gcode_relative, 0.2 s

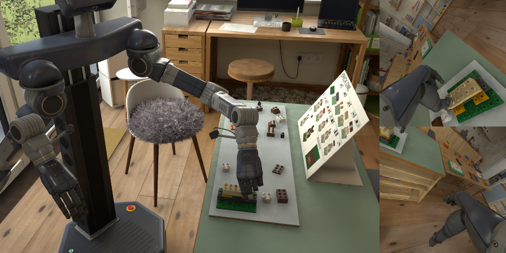R 333 -330 895, 0 0 -100, 100 1 0, 96, tips 15 -12 123, 21 106 124, 4 106 125, -13 107 122, -28 104 102. L 649 89 835, 17 10 -98, -52 86 0, 25, tips 13 -19 124, 15 -74 125, 6 -43 74, -10 -40 66, -21 -39 59. Base. Camera 1083 -692 1601, -56 65 -51, 76 65 0

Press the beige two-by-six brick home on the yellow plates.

T1 G91 G1 X-0.6 Y-0.4 Z0.1
T2 G91 G1 X0.9 Y0.3 Z-7.3 A0.0 B0.0 C0.0 S24.2
T2 M100 (thumb) 0.9 -0.2 0.5
